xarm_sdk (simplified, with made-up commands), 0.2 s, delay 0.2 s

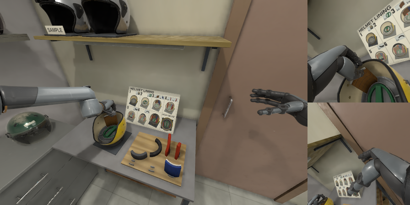R 476 -394 384, 46 86 -23, 89 -45 10, 96, tips 17 -13 122, 29 106 123, 6 107 125, -18 107 121. L 697 240 169, 32 0 -95, -95 2 -32, 14, tips 17 -32 123, 25 -62 125, 6 -62 124, -13 -40 66. Base. Camera 138 -2 613, 83 -2 -55, -2 -100 0
right.set_servo_cartesian([476.1, -394.0, 384.2, 156.4, -75.2, 86.1])
right.set_gripper_position(850)
right.move_thumb(16.8, -12.7, 121.9)
right.move_index(29.1, 105.9, 123.5)
right.move_middle(5.6, 107.0, 124.6)
right.move_ring(-18.0, 106.8, 121.1)
left.set_servo_cartesian([696.9, 240.5, 168.5, -161.4, 0.3, -91.3])
left.set_gripper_position(125)
left.move_thumb(16.8, -31.5, 123.3)
left.move_index(24.9, -62.4, 125.0)
left.move_middle(5.6, -61.9, 124.1)
left.move_ring(-13.1, -39.8, 66.1)
base.move(0.0, 0.0, 0.0)

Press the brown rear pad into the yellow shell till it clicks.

right.set_servo_cartesian([476.4, -394.1, 384.0, 156.5, -75.2, 86.0])
left.set_servo_cartesian([695.5, 240.4, 167.7, -161.5, 0.3, -91.3])
left.set_gripper_position(30)
left.move_thumb(16.9, -36.9, 123.4)
left.move_index(24.1, -54.2, 124.6)
left.move_middle(5.6, -56.5, 124.3)
left.move_ring(-13.2, -39.8, 65.9)
